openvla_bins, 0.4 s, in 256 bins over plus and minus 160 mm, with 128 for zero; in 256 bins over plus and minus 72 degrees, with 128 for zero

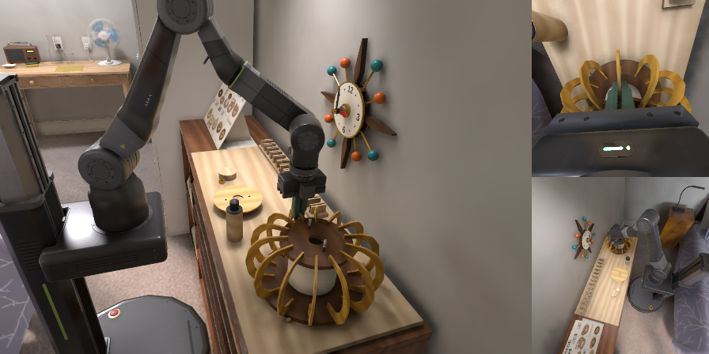R 85 98 863, -4 87 50, 95 -12 28, 5. Base. Camera 655, 4 -87 -49

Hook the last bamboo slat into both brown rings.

128 128 128 128 128 128 45 128 128 128
